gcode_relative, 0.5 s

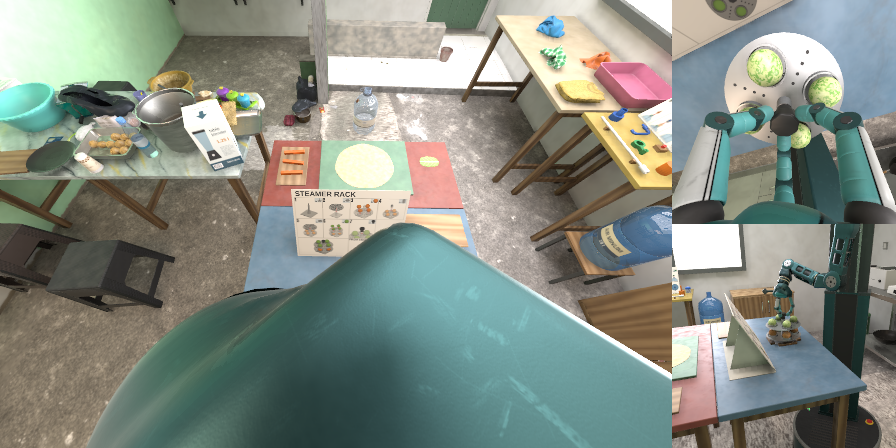R 60 -308 149, 0 0 -100, -97 24 0, 30, tips 0 -23 152, 21 12 151, -20 12 152. Base. Head -52 62. Camera 69 -51 914, 29 -37 -88, -79 -62 0

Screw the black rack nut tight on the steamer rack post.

G91 G1 X-0.7 Y0.0 Z-0.2 A0.0 B0.3 C-52.8 S14.5
M100 (thumb) 0.0 1.8 -0.7
M100 (index) -1.3 -0.9 -0.1
M100 (middle) 1.9 -1.6 -0.5
